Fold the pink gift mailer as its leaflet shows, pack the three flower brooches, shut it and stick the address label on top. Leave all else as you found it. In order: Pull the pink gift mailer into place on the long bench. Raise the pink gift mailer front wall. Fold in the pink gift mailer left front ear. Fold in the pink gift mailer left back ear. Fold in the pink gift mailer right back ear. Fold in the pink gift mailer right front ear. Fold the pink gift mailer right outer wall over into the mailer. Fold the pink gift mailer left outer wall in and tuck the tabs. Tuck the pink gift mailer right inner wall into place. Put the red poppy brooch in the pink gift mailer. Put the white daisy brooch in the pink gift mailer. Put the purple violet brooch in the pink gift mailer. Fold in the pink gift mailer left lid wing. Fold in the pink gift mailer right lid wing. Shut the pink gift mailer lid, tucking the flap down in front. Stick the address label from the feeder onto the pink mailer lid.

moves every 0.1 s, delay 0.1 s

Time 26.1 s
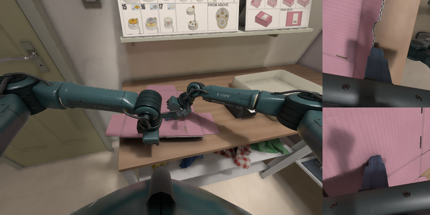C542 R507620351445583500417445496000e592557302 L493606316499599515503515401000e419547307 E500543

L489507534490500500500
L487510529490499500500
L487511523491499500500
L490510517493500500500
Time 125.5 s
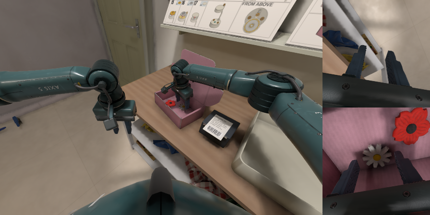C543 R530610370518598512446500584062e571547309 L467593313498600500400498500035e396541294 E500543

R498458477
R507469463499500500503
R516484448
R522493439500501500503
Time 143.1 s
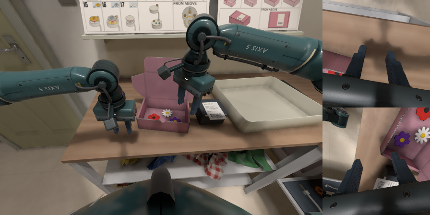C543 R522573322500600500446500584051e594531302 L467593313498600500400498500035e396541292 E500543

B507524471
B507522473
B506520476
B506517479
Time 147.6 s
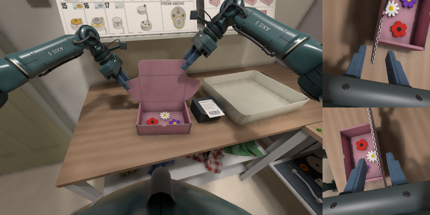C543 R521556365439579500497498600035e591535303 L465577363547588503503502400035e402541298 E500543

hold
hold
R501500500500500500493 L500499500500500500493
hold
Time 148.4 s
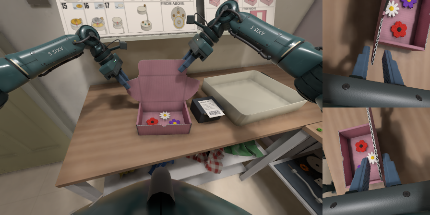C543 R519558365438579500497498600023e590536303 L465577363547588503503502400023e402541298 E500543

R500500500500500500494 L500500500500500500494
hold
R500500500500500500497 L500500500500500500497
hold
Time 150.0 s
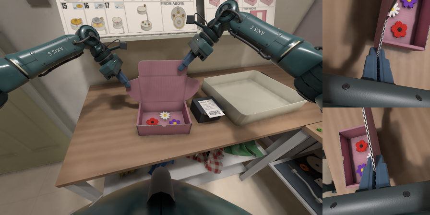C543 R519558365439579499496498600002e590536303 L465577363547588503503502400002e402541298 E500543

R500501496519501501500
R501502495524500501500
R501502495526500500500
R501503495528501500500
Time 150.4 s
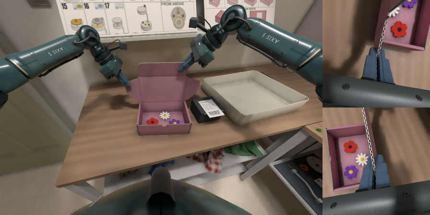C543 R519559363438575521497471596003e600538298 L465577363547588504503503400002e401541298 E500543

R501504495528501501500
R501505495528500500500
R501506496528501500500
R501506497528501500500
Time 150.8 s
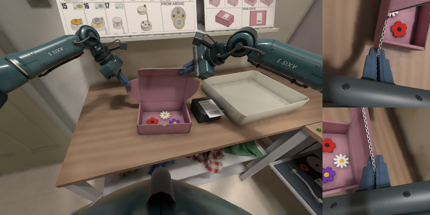C543 R519560360437559550497434575003e612542289 L465577363547588504503503400002e401541298 E500543

R501507498527501500500
R501507498527501501500
R501507498526500501500
R501507499523500500500
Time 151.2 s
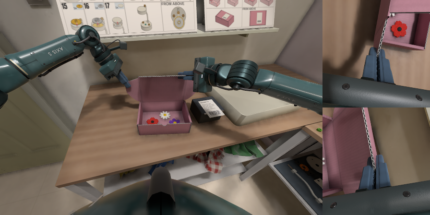C543 R519563358436533569499409542003e618550282 L465577363547588504503503400002e401541298 E500543

R500506500520500500500
R498506500518500500500e494545489
R498506500517500500500e486558486
R499505501515500500500e481561482
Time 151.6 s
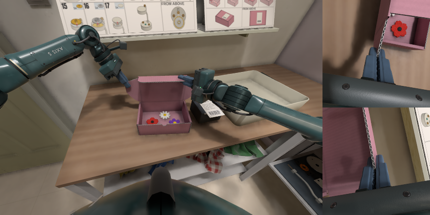C543 R519564357436510576500401513002e618566277 L465577363547588504503503400002e401541298 E500543

R500505502514500500500e478554481
R500506502515500500500e476548480
R499508502520500500500e472547478
R499509502524500500500e472540479
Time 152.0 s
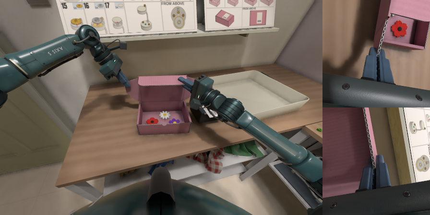C543 R519566357436491576501401489002e610589268 L465577363546589504503503400002e401541298 E500543

R499508502522500500500
R499507502516500500528
R499505502
R500503502501500499500
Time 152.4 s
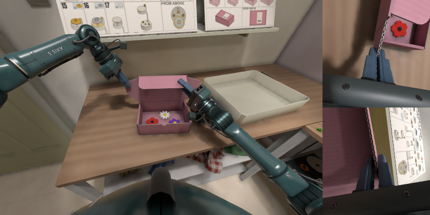C543 R519568358436468570502408460013e600602261 L465577363546589504503503400002e402541298 E500543

R500502502
hold
hold
R500500500497501500500
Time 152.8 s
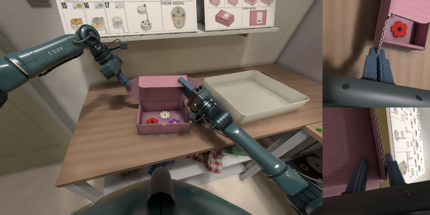C543 R519568358436469570501408461031e600602262 L465577363546589504503503400002e402541298 E500543

R502498499489501500500
R503495497479500500500e508493502
R506492494471500499500e505494505
R506490491467499499500e503491512
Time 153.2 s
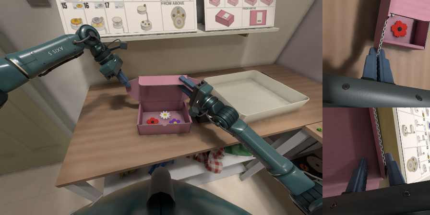C543 R520567357436486576501402482031e602600262 L465577363547588504503503400002e402541298 E500543

R508487490466500499500e506481523
R510484491465500499500e509471531
R514481490465500499500
R518480491465501498500
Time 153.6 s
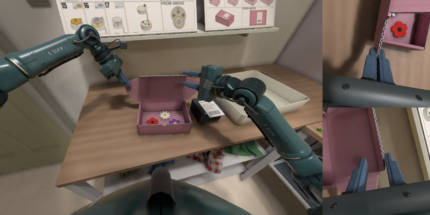C543 R524560353436526572500406533030e605593271 L465577363547588503503502400002e402541298 E500543

R522485497465501496500
R525493505464502495503
R525506516463503494500
R524515523463503493503
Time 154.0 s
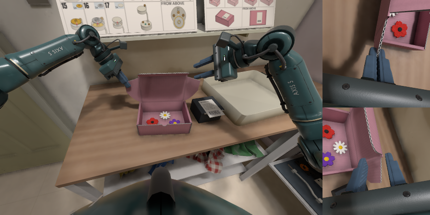C543 R534555353440563550497436577034e606575285 L465577363547588503503502400002e402541298 E500543

R522517523465502492500
R519516521468502493500e477465526
R514519517472503494500e481466520
R508523515478503495500e482472516
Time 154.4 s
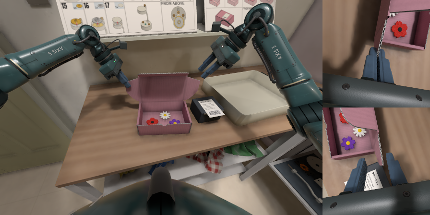C543 R543563363449585512495483598035e597560298 L465577363547588503503502400002e402541298 E500543

R500525510487502496500e485490509
R493525504495501498500
R490523500
R491520500500500500493
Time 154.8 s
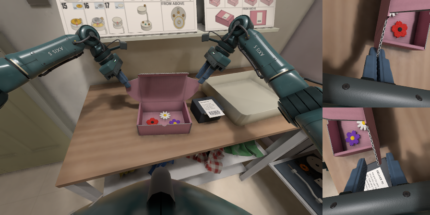C543 R542573366453588498497500600035e591554302 L465577363547588503503502400002e402541298 E500543

R493513500500500500500
R497505500
R499501500500500500493
hold
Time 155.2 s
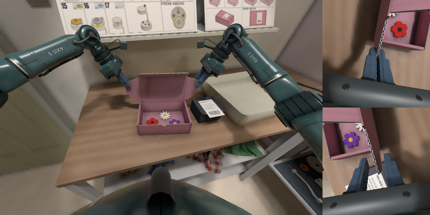C543 R539578366453588498497500600024e590557302 L465577363547588503503502400002e402541298 E500543

R500500500500500500493
hold
R501500500500500500495
hold
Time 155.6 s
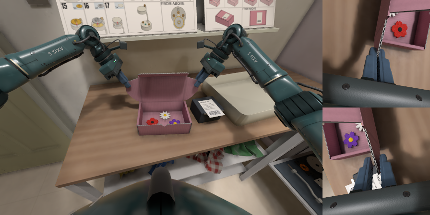C543 R539578366453588498497500600010e590557302 L465577363547588503503502400002e402541298 E500543

R500500500500500500497
hold
R500500500500500500497
hold
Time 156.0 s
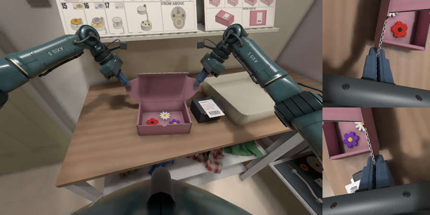C543 R540578366453588498497500600003e590557302 L465577363547588503503502400002e402541298 E500543

hold
R500500500500500500504
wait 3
R499500497499509500500 L501500497500491500500
R499500493499518500500 L502500494499482500500
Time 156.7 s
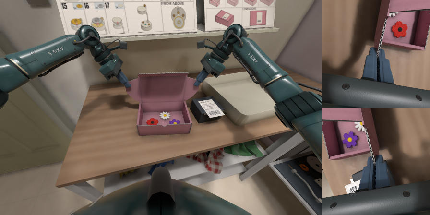C543 R540578366453588499498500600002e591557302 L465577363547588504505502400002e402541298 E500543

R498500491500523500500 L503500492499478499500
R497500491500524500500 L504500492499477499500
R496500491500524500500 L505500492499476499500
R495500491500525500500 L505500492500475499500
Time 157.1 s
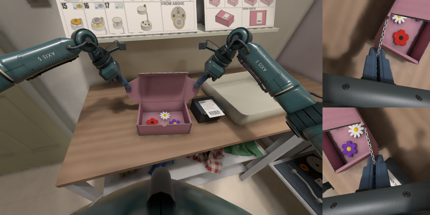C543 R539578363455588515532500595002e598562297 L466577360543588518537500407002e396540294 E500543

R494500492500525500500 L506500492500476499500
R493500492500524500500 L507500492500476499500
R493500492501524500500 L508500492501476499500e499490498
R493501492501524501500 L509500492502476499500
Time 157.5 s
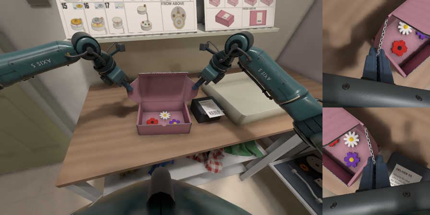C543 R537578359464588531564499577002e602564293 L468577356534588533569501428002e392538291 E500543

R492501492502524501500e496507500 L509501493502476499500
R491502492502524501500 L509501493502476499500
R491502493503524501500 L510501493503477498500
R491502493503523501500 L510502494503477498500
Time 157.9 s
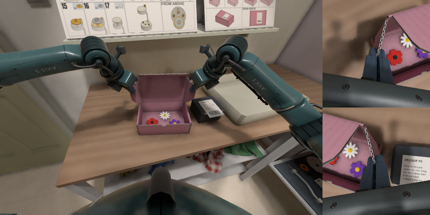C543 R534578355477586545588498548002e601567293 L472578353520586546590502457002e394534292 E500543

R490502493504523502500 L510502494504477498500
R490502494505523502500 L510502494505477498500
R490503493506523503500e490499507 L511503494506477497500
R491505492508521503500e494491507 L510505493508479496500
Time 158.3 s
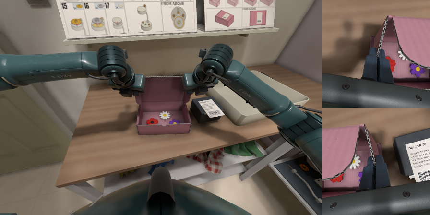C543 R530579352493582556599499514002e596569295 L475579350503582557600502492002e401532297 E500543

R493508490514516503500e504493501 L508509490514484497500
R495512487519511503500e510495496 L506513487519489498500
R498515486522505502500e515497492 L504516485522495499500
R499516487523500500500e514493493 L502516486522499500500
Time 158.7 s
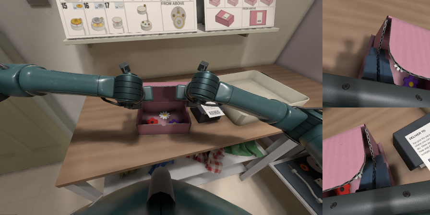C543 R528583347503567574600504492002e597566296 L478583346492567574599497514002e408535301 E500543

R497512490518499500500e510475502 L502513489517501500500
R496508493511499500500e500451512 L502509493511502500500e506506502
R496506494508498500500e490434518 L502507494508502500500e507500504
R500504497506498499518e487441512 L502505495506502500500e506499503
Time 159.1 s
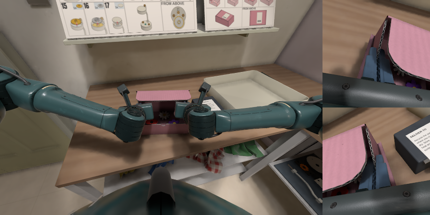C543 R527588343503547588600507493002e601555297 L478588342491547588599494513002e411540303 E500543

R502502500503499499500e493471505
R502500501e497491501
hold
hold
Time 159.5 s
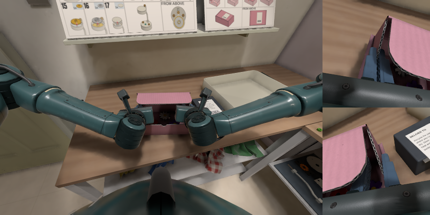C543 R528589342502544590600507494021e598540300 L478588341492544589599494512002e413540304 E500543

hold
R500501496496500500500
R500504487489500500500
R502504479481500499500
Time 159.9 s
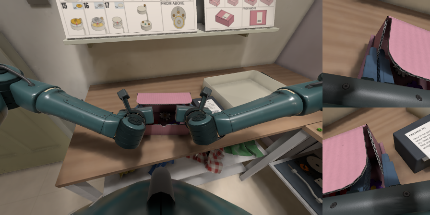C543 R528589341502548588600506494021e598540300 L479588341493544589599494511002e413540304 E500543

R505500474473500499500
R506492472469496497503
R505484473470488495500e518473483
R502476478475478493509
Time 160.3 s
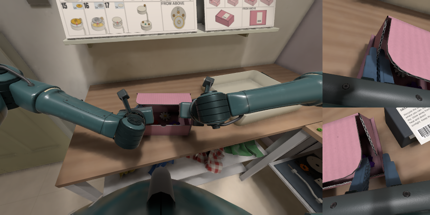C543 R530588330501578563600500498024e603534296 L478588341493544589599494511002e413540304 E500543

R498469484483468492500
R494468489489461491509
R491470494492459491500
R485475505495459491509
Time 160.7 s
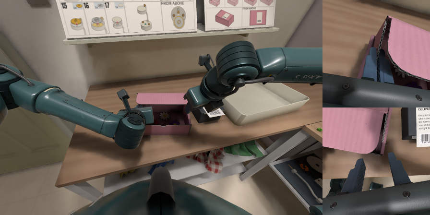C543 R529575323488591540588492546041e609525289 L478588341493544589599494511002e413540304 E500543

R477481517499458492500
R471486526501458493509
R470488529503459493500e472498520
R472491528503462494506e472498518
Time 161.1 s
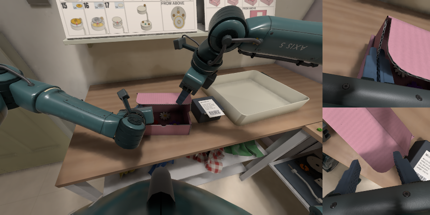C543 R518566332477594527544485589058e604523293 L478588341493544589599494511002e413540304 E500543

R476493524503466495500
R482501518503475496500
R490512511502485498500
R496519505501493499500
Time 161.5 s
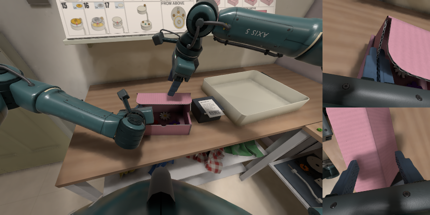C543 R509565341474594520500480598064e592524300 L478588341493544589599494511002e413540304 E500543

R499520502
R500515500
R500507500
hold
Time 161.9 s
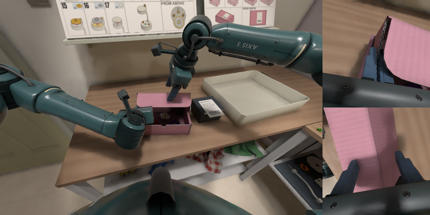C543 R508572342473594519497479598064e592527301 L478588341493544590599494511002e413540304 E500543

hold
R500501500 L500500500500500500518
hold
hold
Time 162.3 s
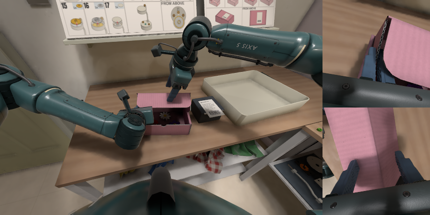C543 R508572342473594519497479598064e592528301 L478588341492544590599494511009e413540304 E500543

hold
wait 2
L501500499499500500500
L501503491492500500500e501491500
L500505481484500500500e499484498
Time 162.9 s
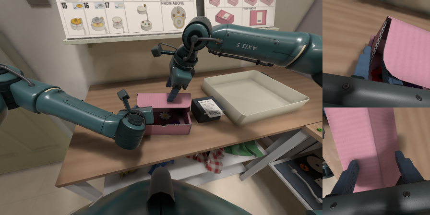C543 R508572342473595519497479598064e592528301 L478588341492544589599494511020e413540304 E500543

L496502475476500500500e490481493
L491498473469500500503e478482487
L483494479467504497500
L474493488468508493508
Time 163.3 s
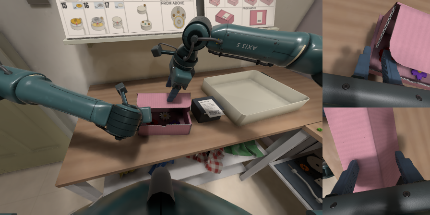C543 R508572342473594519497479598064e592528301 L477589331493572570599498513022e409532301 E500543

L466495503473512489500
L464498519478514486510
L473502536482510488500
L487505548484505493512
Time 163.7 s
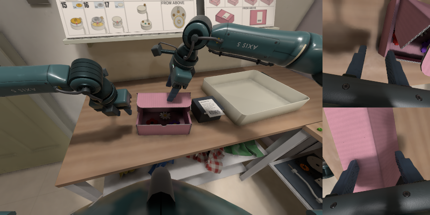C543 R508572342473594519497479598064e592527301 L464587332514593534599485499039e387533285 E500543

L497507555485503497500
L501509556486501499512
L508510550488500500500e546503536
L515511544490500501508
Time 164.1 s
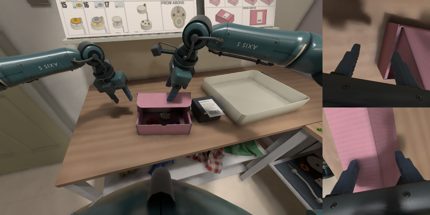C543 R508572342473594519497479598064e592527301 L460589354523597511597477499060e396537294 E500543

L528513532492500503500
L541516520494501505506
L549517511496501507500
L551517506497500508505
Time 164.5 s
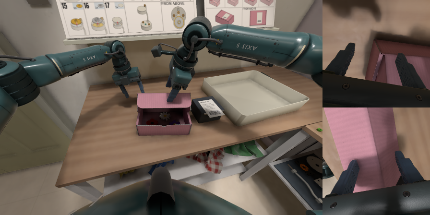C543 R508572342473594519497479598064e592528301 L472595369521598498598479501074e420540307 E500543

L550516504498500507500
L547516504499500506500
L538513500499500504500
L528511495499500503500
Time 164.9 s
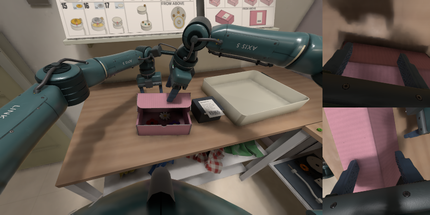C543 R508572342473594519497479598064e592528301 L493602371511599494599489502079e448543311 E500543

L518509493
L513507492
L507505494
hold
